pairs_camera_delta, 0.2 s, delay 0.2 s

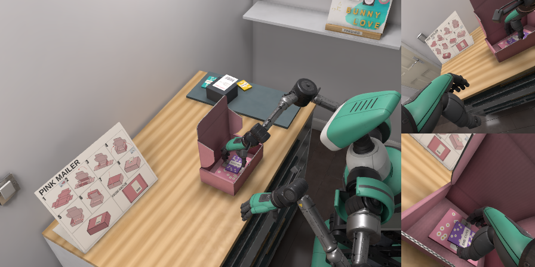R 141 117 1696, 8 72 69, -86 -30 41, 66, tips 15 7 125, 21 88 126, 4 89 126, -12 90 122, -27 88 109. L 205 276 1369, 8 72 69, 93 20 -32, 77, tips 15 -1 125, 21 -93 126, 4 -93 125, -12 -93 121, -28 -95 107. Base. Camera 2173, -8 -72 -69

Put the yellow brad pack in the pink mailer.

R: position x=+15 y=-25 z=-34 rotation rx=+0.2 ry=+1.3 rz=+1.1 grip=+4 thumb thumb_x=+0 thumb_y=-3 thumb_z=+0 index index_x=+0 index_y=+1 index_z=+0 middle middle_x=+0 middle_y=+1 middle_z=+0 ring ring_x=+0 ring_y=+1 ring_z=+0 little little_x=+0 little_y=+3 little_z=-1 | L: position x=+1 y=+0 z=+0 rotation rx=+0.0 ry=+0.0 rz=+0.0 thumb thumb_x=+0 thumb_y=+0 thumb_z=+0 index index_x=-1 index_y=+1 index_z=+0 ring ring_x=+0 ring_y=+0 ring_z=+0 little little_x=+0 little_y=+0 little_z=+0 | base forward=+0 left=+0 turn_left=+0.0
